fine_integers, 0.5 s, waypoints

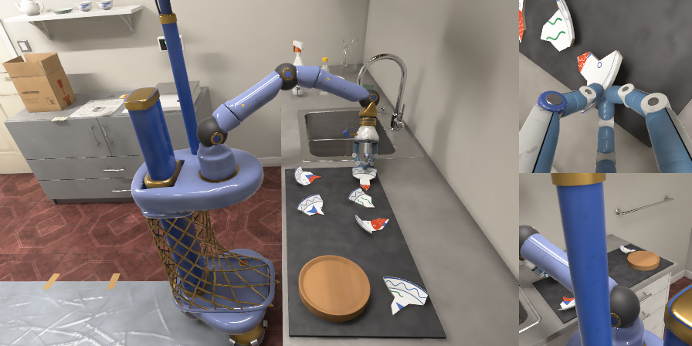R 622 -2 62, -9 -54 -84, 14 83 -55, 2, tips 0 -11 147, 6 5 145, -7 5 145. Base. Camera 324 -1027 767, -8 82 -57, 100 5 -7
62168,-178,6229,-2490,-29581,8804,166,0,-1065,14670,577,490,14507,-670,487,14477,0,0,0

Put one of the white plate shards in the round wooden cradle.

62152,-165,10354,-2499,-29560,8810,0,0,-182,14275,-85,-58,14048,-74,35,14102,7,25,-1
